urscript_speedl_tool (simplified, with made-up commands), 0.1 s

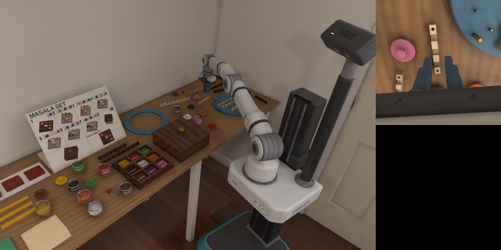R 165 915 1682, 0 100 0, 73 0 -68, 19. Base. Camera 1859, 3 58 81, 100 -5 0

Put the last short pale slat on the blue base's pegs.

speedl(in_tool([-0.013, -0.015, 0.050, 0.00, 0.00, 0.00]), a=5)
rq_move(210)
set_base([0.000, 0.000, 0.00])
